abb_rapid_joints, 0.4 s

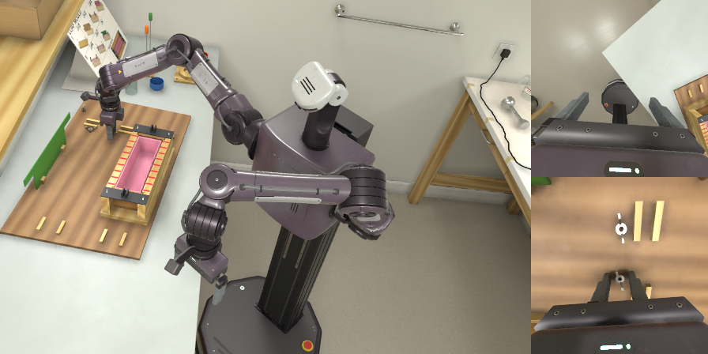R joints 18 112 -75 71 -41 36 -60, 158 -753 27, 0 1 -100, -77 -64 0, 32. L joints 143 6 -127 79 -74 57 153, 510 52 328, 0 0 -100, 0 -100 0, 110. Torso joints 730. Base. Camera 990 458 1280, -61 -38 -69, -65 74 17
T_ROB_R: MoveAbsJ [18.4,111.9,-75.2,70.9,-40.9,36.1,-60.1], vmax, fine, tool0;
T_ROB_R: g_MoveTo 32.0;
T_ROB_L: MoveAbsJ [143.3,5.7,-127.4,79.4,-74.2,57.0,153.5], vmax, fine, tool0;
T_ROB_L: g_MoveTo 110.0;
Set_torso [729.7];
Set_base [0.0,0.0,0.0];

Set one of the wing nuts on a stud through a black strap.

T_ROB_R: g_MoveTo 0.0;
Set_base [-0.1,0.0,0.0];
